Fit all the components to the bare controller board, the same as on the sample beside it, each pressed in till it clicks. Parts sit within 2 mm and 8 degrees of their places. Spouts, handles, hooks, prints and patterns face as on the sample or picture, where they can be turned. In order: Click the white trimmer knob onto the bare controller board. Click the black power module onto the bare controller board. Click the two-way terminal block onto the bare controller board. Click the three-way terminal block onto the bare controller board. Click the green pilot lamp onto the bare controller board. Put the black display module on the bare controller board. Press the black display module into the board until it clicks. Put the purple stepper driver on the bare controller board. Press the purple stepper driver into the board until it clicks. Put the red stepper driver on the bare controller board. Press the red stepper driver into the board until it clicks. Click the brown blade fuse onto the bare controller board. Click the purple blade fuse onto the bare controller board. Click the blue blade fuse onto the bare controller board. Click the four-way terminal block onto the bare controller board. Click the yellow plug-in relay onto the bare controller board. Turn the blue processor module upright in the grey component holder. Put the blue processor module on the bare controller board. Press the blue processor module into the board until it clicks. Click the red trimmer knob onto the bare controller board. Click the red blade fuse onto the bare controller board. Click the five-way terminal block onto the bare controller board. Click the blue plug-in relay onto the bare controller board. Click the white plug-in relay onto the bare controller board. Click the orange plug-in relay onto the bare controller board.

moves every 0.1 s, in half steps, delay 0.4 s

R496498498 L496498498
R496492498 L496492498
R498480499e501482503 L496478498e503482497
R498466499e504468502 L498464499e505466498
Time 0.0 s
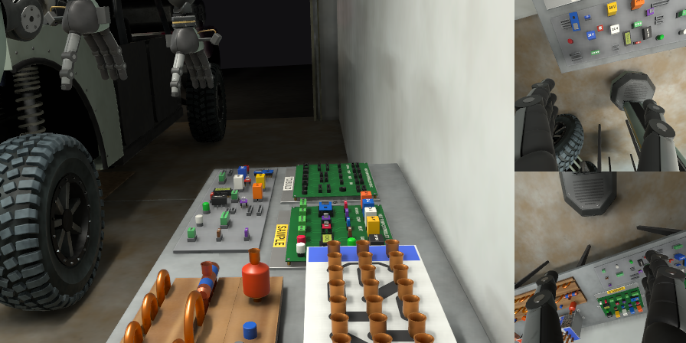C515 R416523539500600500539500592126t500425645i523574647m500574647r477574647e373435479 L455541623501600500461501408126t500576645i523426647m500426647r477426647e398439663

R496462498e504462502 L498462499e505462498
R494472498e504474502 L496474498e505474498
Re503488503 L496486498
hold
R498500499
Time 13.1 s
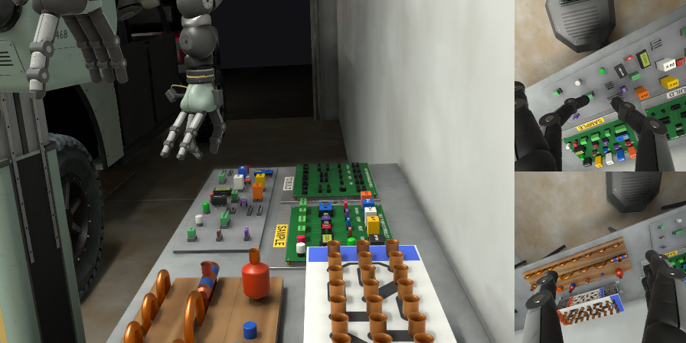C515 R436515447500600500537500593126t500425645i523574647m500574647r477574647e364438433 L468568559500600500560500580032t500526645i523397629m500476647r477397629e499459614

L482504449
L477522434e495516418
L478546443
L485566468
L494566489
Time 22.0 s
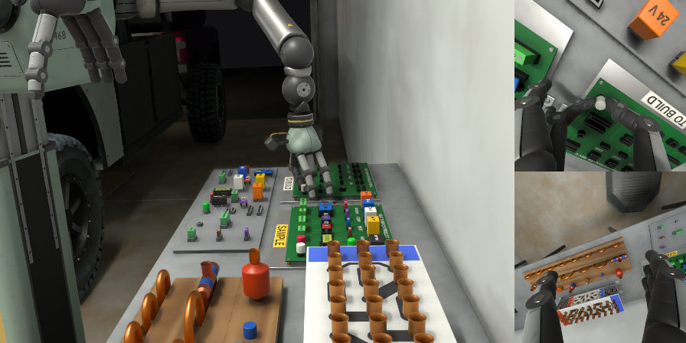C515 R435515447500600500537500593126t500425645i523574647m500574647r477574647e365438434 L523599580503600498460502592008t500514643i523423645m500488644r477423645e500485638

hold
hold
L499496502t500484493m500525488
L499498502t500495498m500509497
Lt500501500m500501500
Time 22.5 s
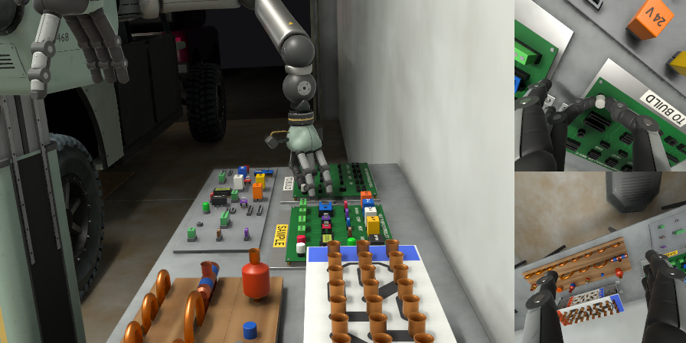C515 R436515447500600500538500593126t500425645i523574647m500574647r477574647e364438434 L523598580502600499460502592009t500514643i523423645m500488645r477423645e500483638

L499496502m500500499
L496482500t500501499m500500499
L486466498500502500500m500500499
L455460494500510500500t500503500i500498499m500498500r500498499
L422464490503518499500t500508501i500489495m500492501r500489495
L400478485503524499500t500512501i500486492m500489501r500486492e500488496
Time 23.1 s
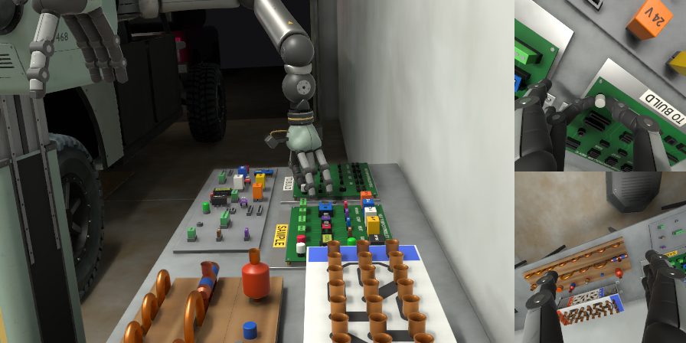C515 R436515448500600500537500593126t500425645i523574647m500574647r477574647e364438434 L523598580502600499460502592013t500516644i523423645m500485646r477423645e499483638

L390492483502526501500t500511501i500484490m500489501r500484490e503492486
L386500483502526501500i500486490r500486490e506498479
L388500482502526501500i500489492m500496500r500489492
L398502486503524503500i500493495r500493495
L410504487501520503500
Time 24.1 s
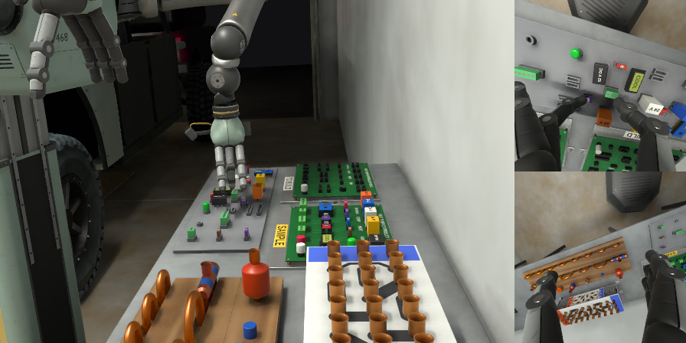C515 R436515447500600500537500593126t500425645i523574647m500574647r477574647e364438434 L478591574502600500495500600039t500529645i523398629m500472646r477398629e501480633

hold
hold
hold
L498508499t500499500m500502500
L498518499499498502500t500496500m500505500e500510496
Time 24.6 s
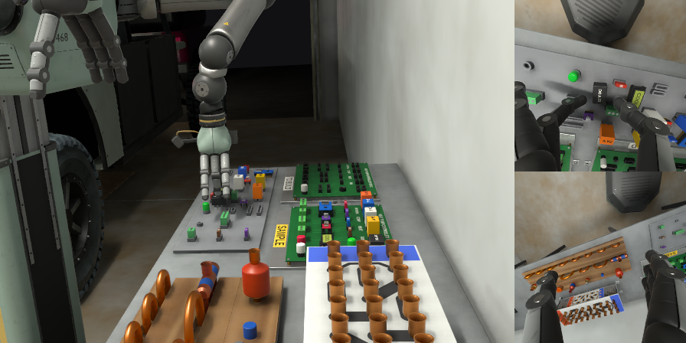C515 R436515447500600500537500593126t500425645i523574647m500574647r477574647e364438434 L472594573502600501500499600039t500529645i523398629m500472646r477398629e501484627

L500524500e500514496
L499522502t500496500m500505500e500514496
L497514501t500496500m500505500
L498506499t500496500m500505500
Lt500496500m500505500
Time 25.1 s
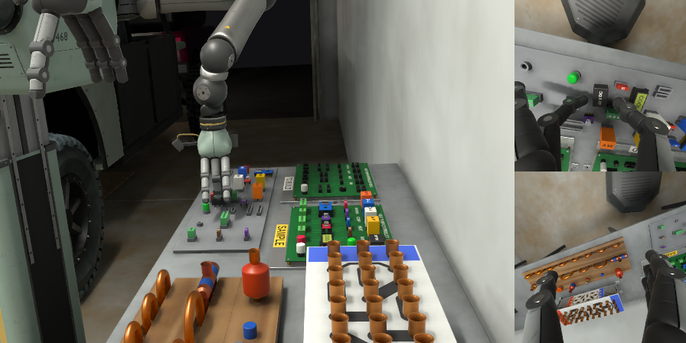C515 R436515447500600500537500593126t500425645i523574647m500574647r477574647e364438434 L472597573501600501499499600035t500527645i523398629m500475646r477398629e501485627

L499500502t500496500m500505500
Lt500496500m500505500
Lt500497499m500506498
Lt500489496i500504504m500518492r500504504
Lt500481492i500506505m500530485r500506505
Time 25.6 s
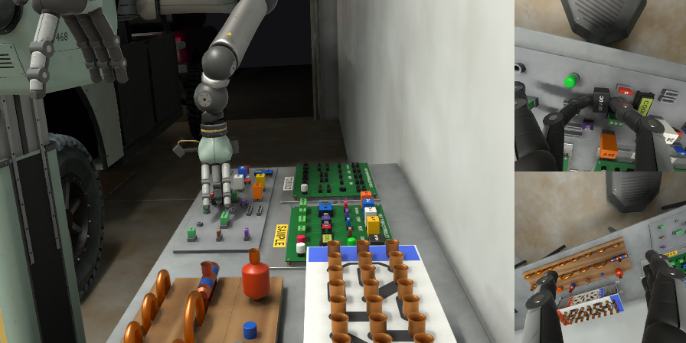C515 R436515447500600500537500593126t500425645i523574647m500574647r477574647e364438434 L472600573501600501499499600023t500522645i523398629m500482647r477398629e502487626

L498500504t500478490i500506505m500532482r500506505
Lt500478490i500506505m500532483r500506505
Li500506505r500506505
Li500507505r500507505
hold
hold
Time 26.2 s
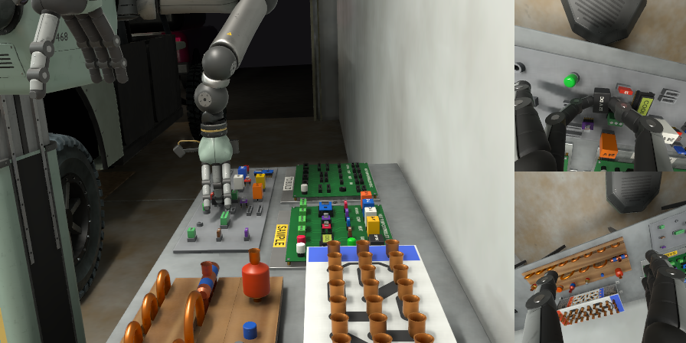C515 R436515447500600500537500593126t500425645i523574647m500574647r477574647e364438434 L472600573501600501499499600018t500520644i523403634m500485646r477403634e501487626

L499480502i500504503r500504503
L506458502498498499500i500505503r500505503
L528440505498486499500i500503502r500503502
L555438509500472500500
L584456511501458498500e490464539
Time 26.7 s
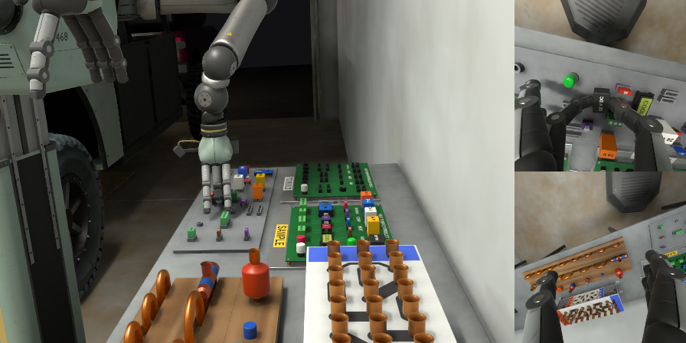C515 R436515447500600500537500593126t500425645i523574647m500574647r477574647e364438434 L472600573501600501499499600017t500520644i523411639m500484646r477411639e501487626

L607480513501448498500e491482533
L619492514500442500500e492494529
L619496514499442497500e496498516
L618498514499442497500e499504502
L618498514499442497500e502506494
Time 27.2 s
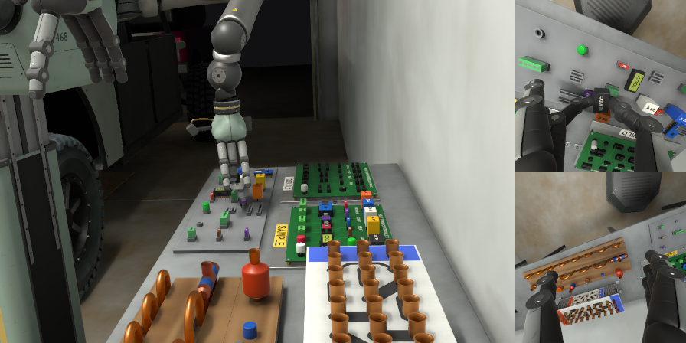C515 R436515448500600500537500593126t500425645i523574647m500574647r477574647e364438434 L484587574502600500480500598017t500520644i523414642m500484646r477414642e500478635

L615500515499444497500e505512483
L618498514499442497500e508510475
L617498515499442497500e509516467
L615498515500442496500e511518457
L604506515499448497500e512522449
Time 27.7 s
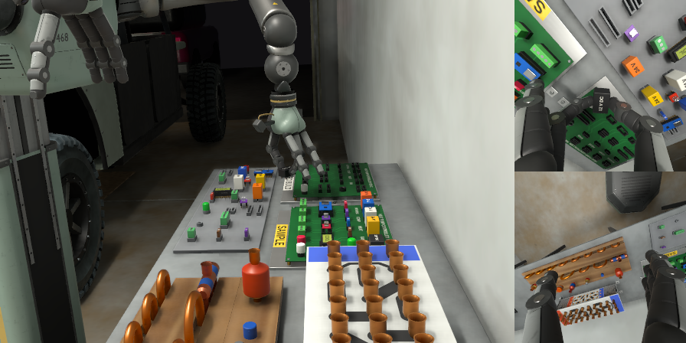C515 R436515448500600500537500593126t500425645i523574647m500574647r477574647e364438434 L516586577502600501432501573017t500520644i523414642m500484646r477414642e499478638

L589510510497456497500
L563524509499468497500
L541532506499478497500
L518532503
L504522502
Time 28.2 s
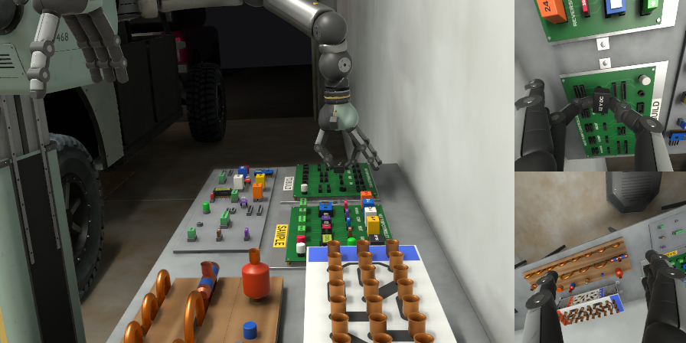C515 R436515448500600500537500593126t500425645i523574647m500574647r477574647e364438434 L548587580503600501404503529017t500520644i523414642m500484646r477414642e501482629

L499512502501500498500
hold
hold
hold
hold
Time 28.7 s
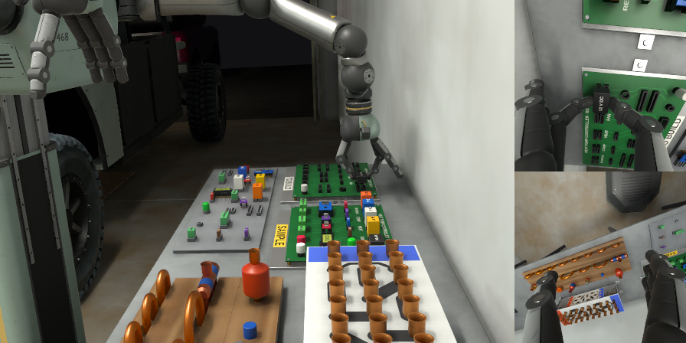C515 R436515448500600500537500593126t500425645i523574647m500574647r477574647e364438434 L558594581504600501401504512017t500520644i523414642m500484646r477414642e502489621

hold
L497496503
hold
hold
L497498501
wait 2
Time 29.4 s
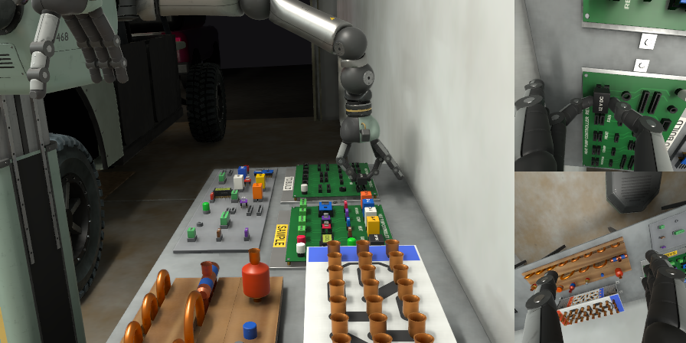C515 R436515448500600500537500593126t500425645i523574647m500574647r477574647e364438434 L558595581505600501401505512017t500520644i523414642m500484646r477414642e502489621

L497502501500500504500
L497504501500502506500
L497506501
L498506504
L497508503
L497508503
L497506501
hold
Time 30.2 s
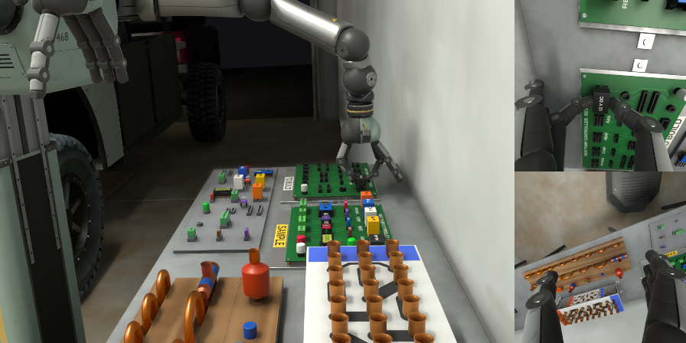C515 R436515447500600500537500593126t500425645i523574647m500574647r477574647e364438434 L558595580502600501401502513017t500520644i523414642m500484646r477414642e502490619

hold
hold
L497514501
L497526501
L497532501
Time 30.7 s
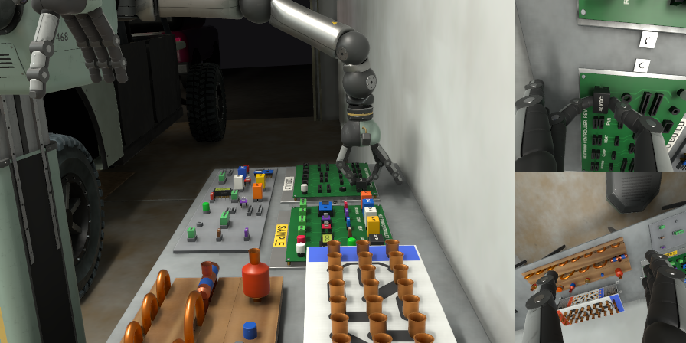C515 R436515448500600500537500593126t500425645i523574647m500574647r477574647e364438434 L558597581502600501401502513017t500520644i523414642m500484646r477414642e502491618

L497534503
L497534503
L497530501
L497510503
L497490503
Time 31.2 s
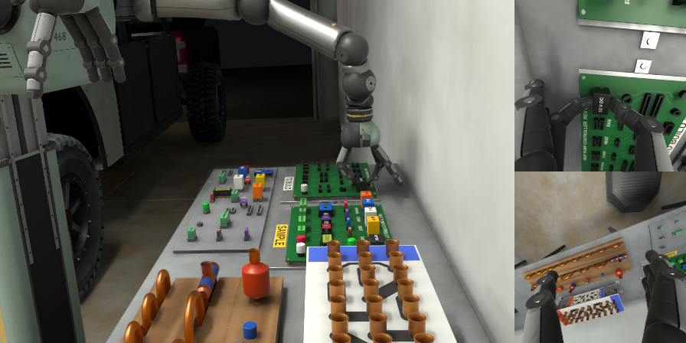C515 R435515448500600500537500593126t500425645i523574647m500574647r477574647e364438434 L558598581503600501401503512017t500519643i523414642m500484645r477414642e502493617

L497488501
hold
L496490500500500500500
hold
L497492501
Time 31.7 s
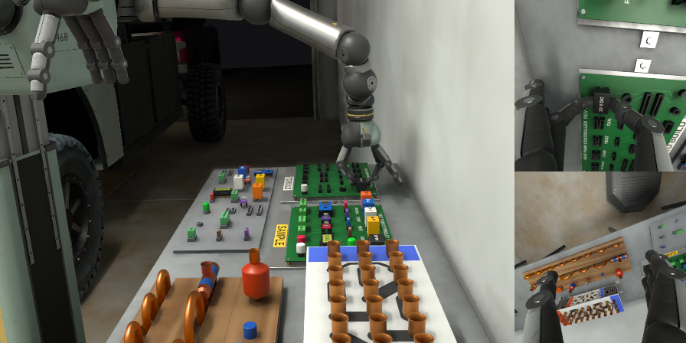C515 R437515447500600500538500593126t500425645i523574647m500574647r477574647e364438434 L558597581502600502401502513017t500520643i523414642m500485645r477414642e502492618

Lt500483494m500525488
L497496501t500494498m500509497
L497498501t500500499m500499500
L497500501t500500499
L497496501t500500499
L496478500500502500500t500501500m500500499
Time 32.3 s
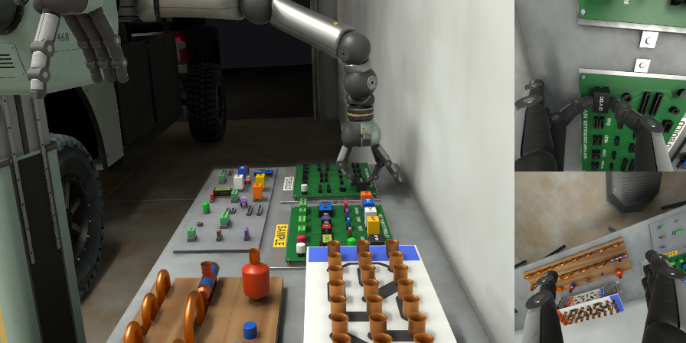C515 R436515448500600500537500593126t500425645i523574647m500574647r477574647e364438434 L558597581502600502401501513018t500520644i523414642m500484646r477414642e502492618

L487460495500510500500t500502500m500498500e501470509
L461454480500534500500e504456517
L432460461500560500500t500502500i500493495m500495500r500493495e501454520
L414478447500578500500t500502501i500491494r500491494e499464508
L405492442502588501500t500501501i500491493m500497500r500491493
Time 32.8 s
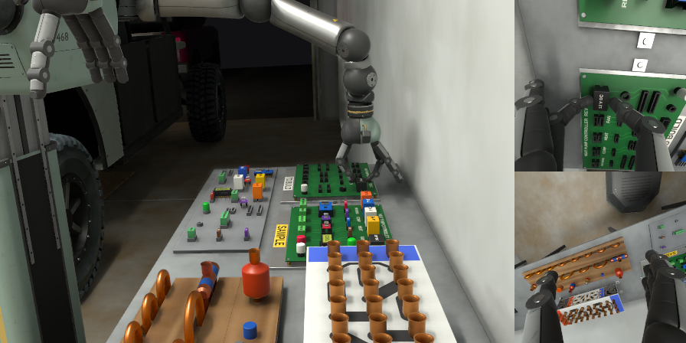C515 R436515448500600500537500593126t500425645i523574647m500574647r477574647e364438434 L558594580502600501401502514022t500522644i523414642m500482646r477414642e502491618

L402498438502592501500i500492493r500492493
L403498436499592502500i500496497r500496497
L401500440499590502500i500495496r500495496e500478468
L401500440500590500500i500495496r500495496e499476454
L401498440502590501500i500496497r500496497
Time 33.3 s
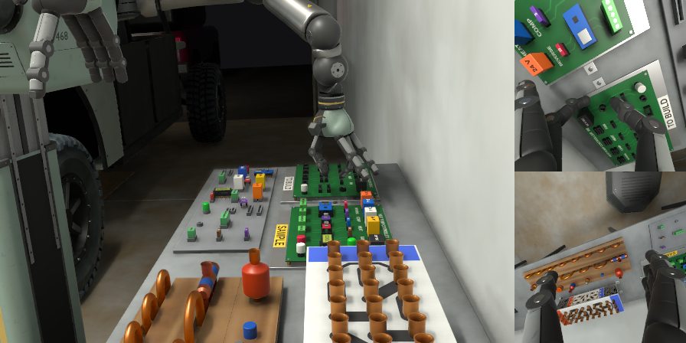C515 R436515448500600500537500593126t500425645i523574647m500574647r477574647e364438434 L537588568502600502430500571029t500525645i523405636m500478646r477405636e502480623

L399498439501592503500i500496496r500496496
L403500441499590502500i500496496r500496496
L403500441500590500500e491484427
L405498442500588500500e485482416
L401498440499590502500e480486416
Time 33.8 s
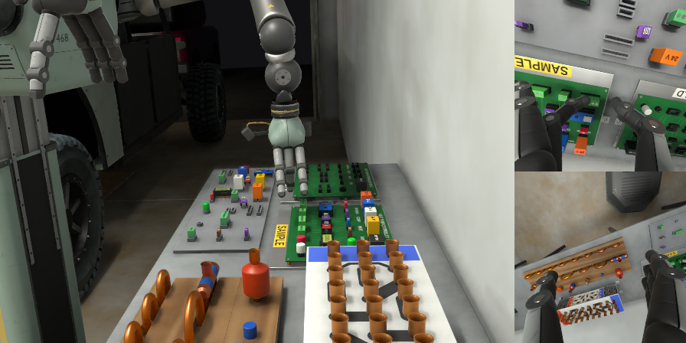C515 R436515448500600500537500593126t500425645i523574647m500574647r477574647e364439434 L511588552502600501508498600029t500525645i523401633m500477646r477401633e501474613

L401500440499590502500e475490414
L405500442500588500500
L414502447500580500500
L421506455499572502500
L437514463499558502500
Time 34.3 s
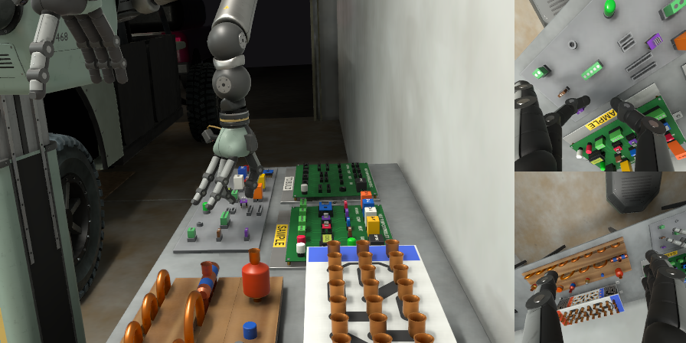C515 R436515447500600500537500593126t500425645i523574647m500574647r477574647e364438434 L484588536502600501580498559029t500525645i523402633m500477646r477402633e498470594

L454522475500542500500
L473526487500524500500
L489522495
L499512502
hold
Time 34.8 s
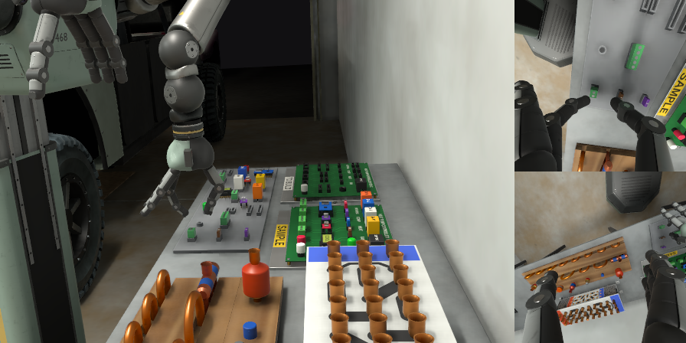C515 R436515447500600500537500593126t500425645i523574647m500574647r477574647e364438434 L464591523502600501600498498029t500525645i523402633m500477646r477402633e489469573

hold
hold
L499508502498504499500t500499500m500501500e499500497
L500516504498508499500t500495500m500504500
L500518504
